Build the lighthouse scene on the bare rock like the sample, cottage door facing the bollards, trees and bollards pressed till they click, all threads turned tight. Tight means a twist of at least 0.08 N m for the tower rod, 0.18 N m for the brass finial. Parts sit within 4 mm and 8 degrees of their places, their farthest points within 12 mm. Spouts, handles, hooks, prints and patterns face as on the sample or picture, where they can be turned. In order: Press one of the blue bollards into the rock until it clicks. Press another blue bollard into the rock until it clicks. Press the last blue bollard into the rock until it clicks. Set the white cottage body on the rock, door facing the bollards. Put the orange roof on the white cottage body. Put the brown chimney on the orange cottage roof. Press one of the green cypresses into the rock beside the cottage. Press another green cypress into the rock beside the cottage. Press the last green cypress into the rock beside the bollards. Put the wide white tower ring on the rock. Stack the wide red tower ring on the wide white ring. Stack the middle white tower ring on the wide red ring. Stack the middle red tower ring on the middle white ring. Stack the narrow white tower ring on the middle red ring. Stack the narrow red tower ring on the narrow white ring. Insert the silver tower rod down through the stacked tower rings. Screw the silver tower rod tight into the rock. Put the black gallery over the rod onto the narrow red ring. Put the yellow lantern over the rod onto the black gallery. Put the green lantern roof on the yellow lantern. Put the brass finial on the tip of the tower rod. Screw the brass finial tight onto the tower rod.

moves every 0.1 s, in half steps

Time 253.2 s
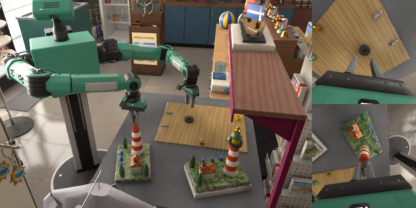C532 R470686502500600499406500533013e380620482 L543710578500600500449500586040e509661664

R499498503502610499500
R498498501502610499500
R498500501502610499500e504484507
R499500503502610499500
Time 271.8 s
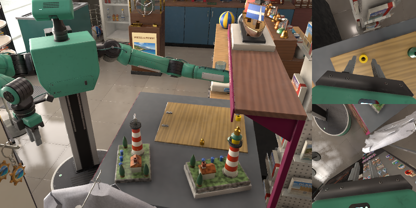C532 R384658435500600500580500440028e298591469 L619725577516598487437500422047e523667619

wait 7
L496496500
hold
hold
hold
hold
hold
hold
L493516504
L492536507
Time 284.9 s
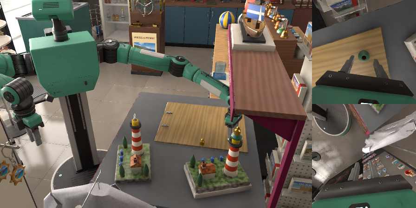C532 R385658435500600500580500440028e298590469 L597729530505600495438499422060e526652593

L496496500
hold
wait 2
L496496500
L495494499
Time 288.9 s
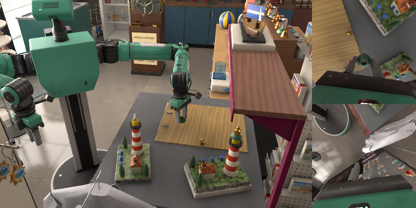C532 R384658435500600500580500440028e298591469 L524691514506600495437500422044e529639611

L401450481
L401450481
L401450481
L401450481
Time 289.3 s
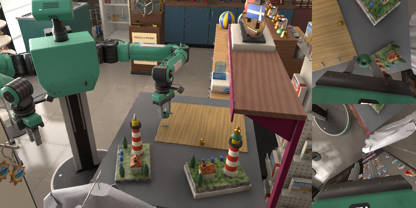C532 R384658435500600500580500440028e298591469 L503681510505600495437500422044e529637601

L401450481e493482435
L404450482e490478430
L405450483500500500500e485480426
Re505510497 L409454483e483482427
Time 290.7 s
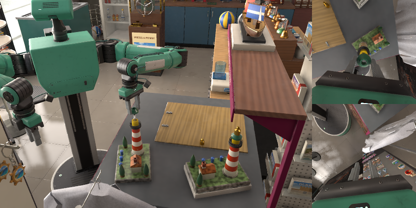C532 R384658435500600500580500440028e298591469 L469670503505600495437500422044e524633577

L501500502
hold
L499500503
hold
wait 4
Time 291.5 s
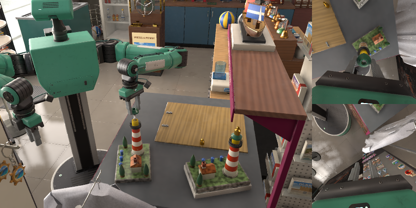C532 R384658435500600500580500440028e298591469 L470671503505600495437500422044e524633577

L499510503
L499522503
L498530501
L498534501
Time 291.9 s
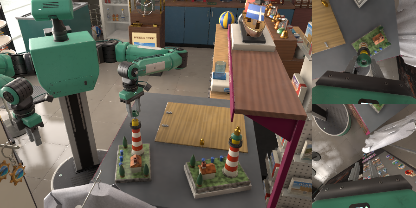C532 R384658435500600500580500440028e298591469 L470675503505600496437500422044e524635578

L498532501
L499524503
L499518503
L498518501
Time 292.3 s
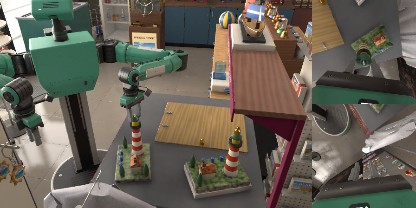C532 R384658435500600500580500440028e298591469 L470681503505600495437500422044e524638579

L498510501
hold
hold
L498500501500500500512
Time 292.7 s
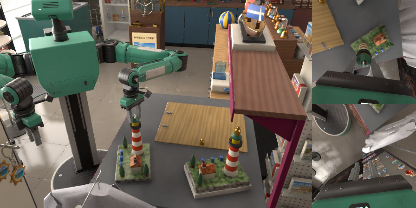C532 R384658435500600500580500440028e298591469 L470682503505600495437500422044e524638579

hold
hold
hold
L499486503
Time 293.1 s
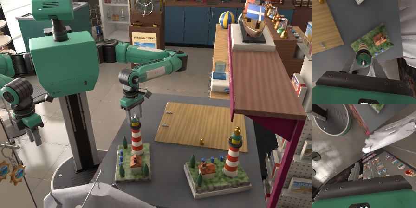C532 R384658435500600500580500440028e298591469 L470682503505600495437500422056e524638579

L498464504
L500442504
L506426503
L526440508
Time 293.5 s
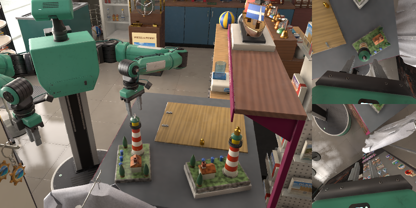C532 R384658435500600500580500440028e298591469 L471670503505600495437499422056e524634578

L553478516501500502500e511486540
L576518521501500502485
L587542523501500502500
L589554522
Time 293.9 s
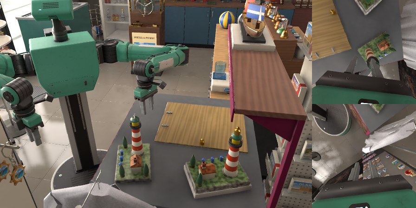C532 R384658435500600500580500440028e298591469 L488675507504600496437499422041e527634590

L589558522503500501500
L586558522
L586556522
L589554522501500502500
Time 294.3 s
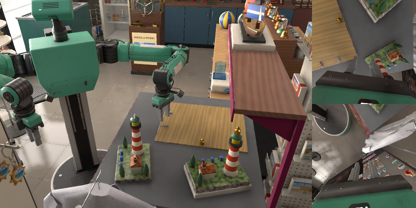C532 R384658435500600500580500440028e298591469 L507688511503600497437500422041e529639602

L589554522e501508538
L588556521e500508528
L586556522500498500500e500508523
L586554522
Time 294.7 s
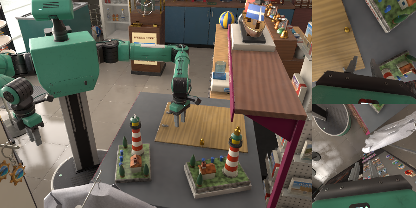C532 R384658435500600500580500440028e298591469 L527700516501600498437499422041e529641611

L586554522501500502500
L588554521
L589554522
L581554520502500499500
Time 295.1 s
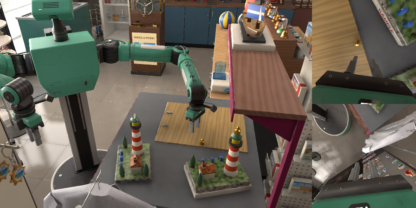C532 R384658435500600500580500440028e298591469 L546713521500600499437499422041e529644613

L570556517
L551552512500500500500
L526548506
L505534501
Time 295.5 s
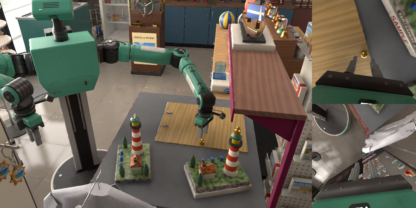C532 R385658435500600500580500440028e298591469 L556725523499600500437499422041e528648611

L498514501
hold
hold
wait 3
L496494500
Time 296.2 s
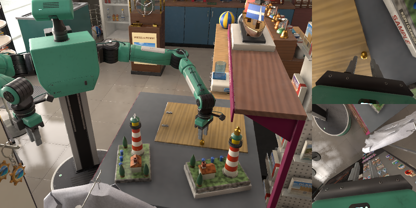C532 R384658435500600500580500440028e298591469 L556726523500600500437500422041e528648611

hold
hold
hold
L498510501
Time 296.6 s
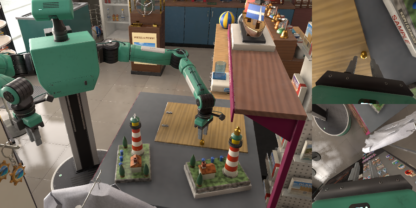C532 R384658435500600500580500440028e298591469 L556725523500600499437500422041e528648611

L497524499e500502484
L497536499e499506482
L499540498e497514483
L498538501
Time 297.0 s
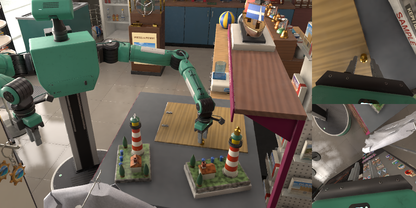C532 R384658435500600500580500440028e298591469 L556733523500600500437500422041e528650609

L498526501
L497512502
L497502502
hold
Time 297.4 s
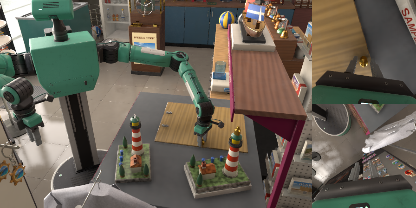C532 R384658435500600500580500440028e298591469 L556737523500600500437500422041e528651608

L498496501500500500460
hold
hold
hold
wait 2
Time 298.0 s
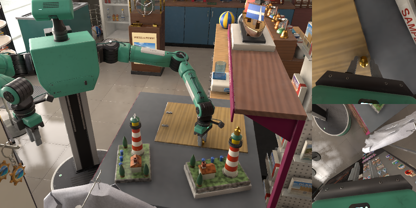C532 R384658435500600500580500440028e298591469 L556737523500600500437500422026e528651608

hold
hold
L498494501
L496474500
L491452501500498500500
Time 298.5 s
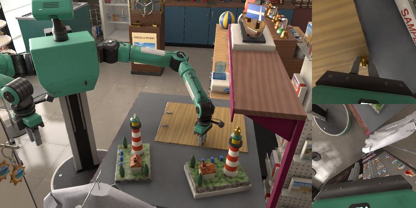C532 R385658435500600500580500440028e298591469 L556735523500600500437500422024e528651608

L472434495500490500500
L448424491500480500500
L428424486502474499500
L415428484500468500500
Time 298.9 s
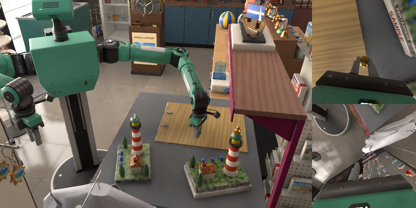C532 R384658435500600500580500440028e298591469 L546720521500600500448500415024e528646611

L411432482501466502500
L411434482501466502500e502486483
L410432480500466500500e501486478
L410432480500466500500e501486474
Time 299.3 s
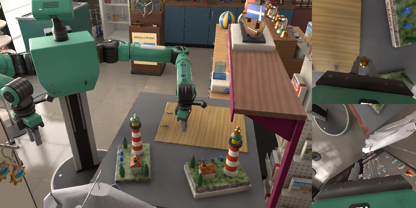C532 R385658435500600500580500440028e298591469 L528706516501600500471500404024e529643610

L411432482501466502500
L411434482501466502500
L411434482498468501500
L411432482498468501500
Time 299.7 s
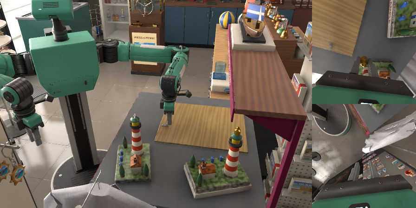C532 R384658435500600500580500440028e298591469 L509692512500600500496500400024e529641604

L411432482500466500500
L411432482500466500500e494476441
Re505504497 L411434482500466500500
L411434482501466502500
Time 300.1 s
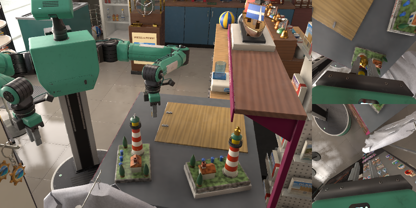C532 R384658435500600500580500440028e298590469 L490678508501600500521499402024e528637593

Re503510498 L413436481501466502500e485476430
L418436482498468501500
L433456488500474500500
L451478491500482500500e487478461
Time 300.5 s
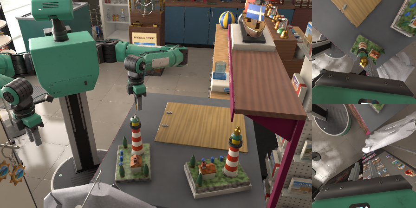C532 R384658435500600500580500440028e298591469 L473666504500600500542500409024e524632579

L472506495500488500500e492476482
Re506500499 L487522498e498492497
L497518502
L499506503
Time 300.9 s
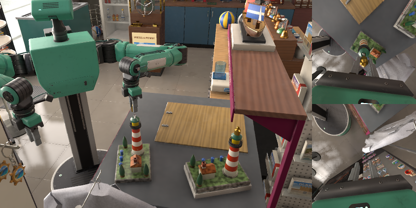C532 R384658434501600500580500440028e298591469 L469668503500600500547500412024e524629577

L499502503
hold
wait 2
L499498503
L500500504
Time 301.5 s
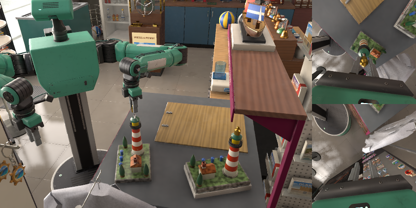C532 R384658435500600500580500440028e298591469 L469669503500600500547500412024e524629577

hold
hold
hold
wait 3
L498508501498500501500
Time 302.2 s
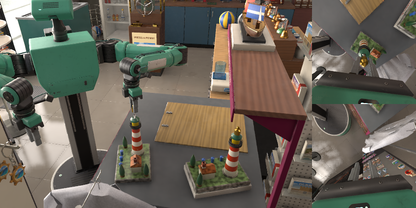C532 R384658435500600500580500440028e298591469 L470669503500600500547500412024e524629578

L499520503
L499524503
L498520501
L498520501
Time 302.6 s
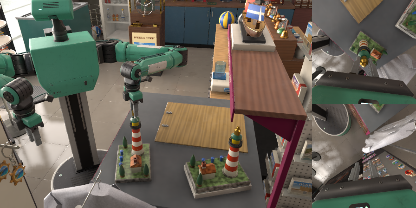C532 R384658435500600500580500440028e298591469 L470674503500600499547500412024e524632579

L499518503
hold
L498500501
hold
hold
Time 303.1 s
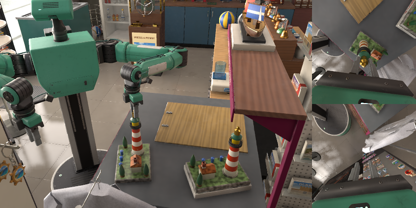C532 R384658435500600500580500440028e298591469 L470676503500600500547500412024e524633579

L498500501500544500500
L498502501500590500500
L498502501500610500500e498500497
L499502503500612500500
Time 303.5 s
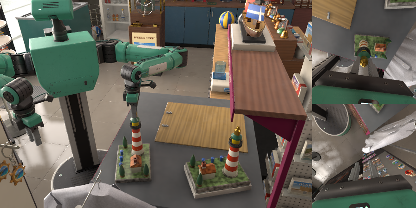C532 R384658435500600500580500440028e298591469 L470676503500600500486500401024e524633579

L499502503500612500500
L498502501499612498500
L498502501499612498500
L498502501499612498500e500502496
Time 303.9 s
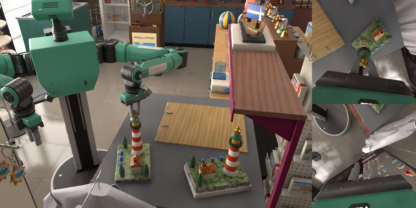C532 R384658435500600500580500440028e298591469 L470676503499600500418499443024e524634579

L498502501499612498500
L498502501499612498500
L498502501499612498500
L498502501499612498500e500498496
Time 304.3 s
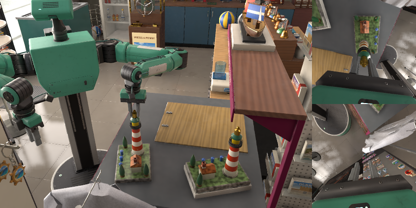C532 R384658435500600500580500440028e298591469 L470676503499600500402499522024e524635578

L498502501499610498500
L498502501499610498500
L498502501499612498500
L498502501499612498500
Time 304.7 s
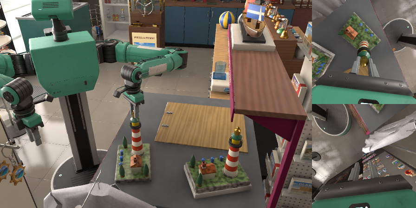C532 R384658435500600500580500440028e298591469 L470676503499600500449499586024e524635578

L498502501499612498500e501498497
L498502501498612497500
L498502501496612498500
L498502501497612499500
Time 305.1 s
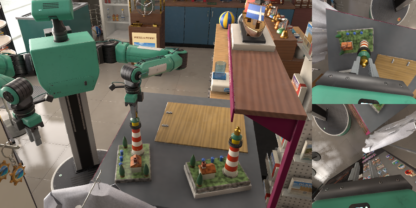C532 R384658435500600500580500440028e298591469 L470676503499600500529500596024e524635578

L498502501499612498500
L498502501497612499500e500498500
L498502501497612499500
L498502501497612499500
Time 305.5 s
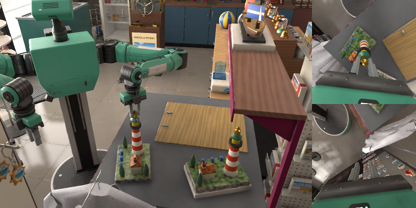C532 R384658435500600500580500440028e298591469 L470676503499600500590500544024e524635578

L498502501499612498500
L498502501499604498500
L498502501497566499500
hold
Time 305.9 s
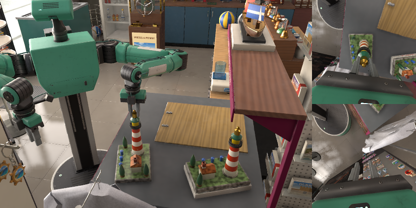C532 R384658435500600500580500440028e298591469 L470676503499600500599500486024e524637578

L498502501500504500500
hold
hold
L498502501500500500514
hold
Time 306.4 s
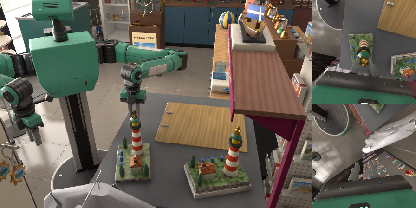C532 R384658435500600500580500440028e298591469 L470676503499600500599501485028e524637578

hold
L499498503
L498496504500492500500
L498496504500454500500e502492499
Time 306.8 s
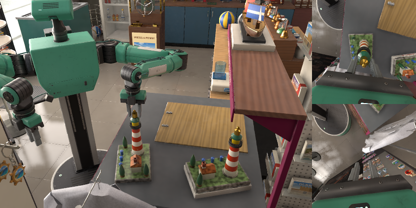C532 R384658435500600500580500440028e298591469 L470677503499600500599501487038e524637578

Re505500497 L499498503498414501500
L500498500498394501500
L498498501500390500500
L499500503500390500500
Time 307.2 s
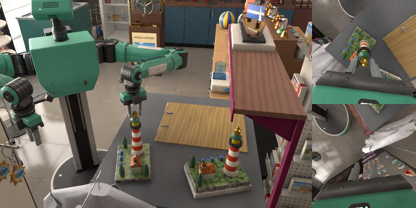C532 R384658435500600500580500440028e298591469 L470677503499600499583501556038e524635579

L498498501500390500500
L498498501501390502500
L497498502499390503500
L499498503498390501500
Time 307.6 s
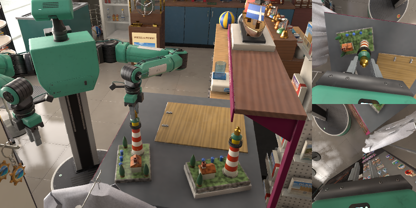C532 R384658435500600500580500440028e298591469 L470677503499600500516501599038e524636578

L499498503500390500500e501492497
L498498501501388502500
L498498501501390502500
L498498501500390500500
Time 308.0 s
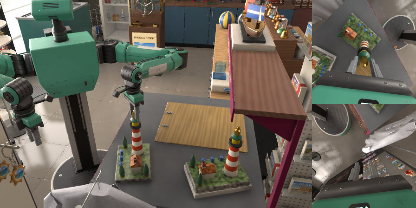C532 R384658435500600500580500440028e298591469 L470677503499600500439500579038e524635579

L499498503500390500500
L499498503500390500500e501494497
L499500503501390502500
L497498502498390501500
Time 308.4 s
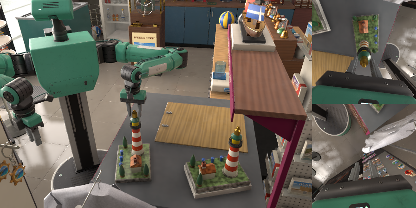C532 R384658435500600500580500440028e298591469 L470677503499600500400499509038e524634579

L498498501498390501500
L498498501500390500500e501498497
L499498503501388502500
L499498503499390503500
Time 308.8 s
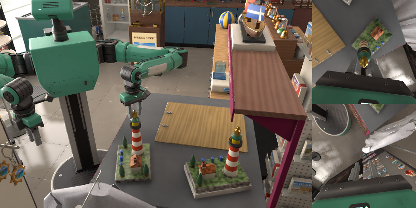C532 R384658435500600500580500440028e298591469 L470677503500600500426500433038e524634578

L499498503498390501500e501498497
L498498501500390500500
L498498501501390502500
Re506504499 L498500501501390502500e499496498
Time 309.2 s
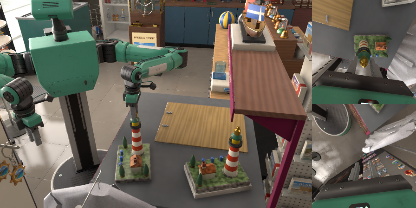C532 R384658435500600500580500440028e298591469 L470677503499600500498500400038e524634579

L498498501500398500500
L498496504500434500500
L498498504
hold
